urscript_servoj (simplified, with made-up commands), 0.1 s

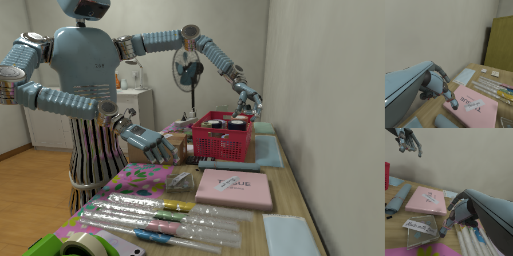R joints 68 32 -84 88 17 -33 91, 572 116 124, -8 32 -94, 90 43 7, 37, tips 17 46 128, 16 131 127, 7 69 82, -9 63 71, -20 61 63. L joints 86 81 -125 67 36 30 113, 620 432 241, 6 -57 -82, -100 -9 -1, 37, tips 16 -46 128, 16 -132 127, 6 -68 82, -9 -63 71, -21 -61 63. Torso joints 408. Camera 1232 -193 454, -81 52 -29, 54 84 -1
right: servoj([1.1784, 0.5632, -1.4665, 1.5358, 0.2932, -0.5697, 1.5865])
right: rq_move(167)
right: set_thumb([0.017, 0.046, 0.128])
right: set_index([0.016, 0.131, 0.127])
right: set_middle([0.007, 0.069, 0.082])
right: set_ring([-0.009, 0.063, 0.071])
right: set_little([-0.020, 0.061, 0.063])
left: servoj([1.4924, 1.4204, -2.1764, 1.1670, 0.6316, 0.5256, 1.9699])
left: rq_move(167)
left: set_thumb([0.016, -0.046, 0.128])
left: set_index([0.016, -0.132, 0.127])
left: set_middle([0.006, -0.068, 0.082])
left: set_ring([-0.009, -0.063, 0.071])
left: set_little([-0.021, -0.061, 0.063])
set_torso([0.408])

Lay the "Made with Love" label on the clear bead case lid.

right: servoj([1.1820, 0.7328, -1.4652, 1.6860, 0.3928, -0.4662, 1.6289])
right: rq_move(166)
right: set_index([0.016, 0.132, 0.127])
left: servoj([1.4975, 1.4236, -2.1781, 1.1713, 0.6294, 0.5225, 1.9710])
left: rq_move(165)
left: set_middle([0.007, -0.068, 0.081])
left: set_ring([-0.010, -0.063, 0.071])
left: set_little([-0.020, -0.061, 0.063])
set_torso([0.406])
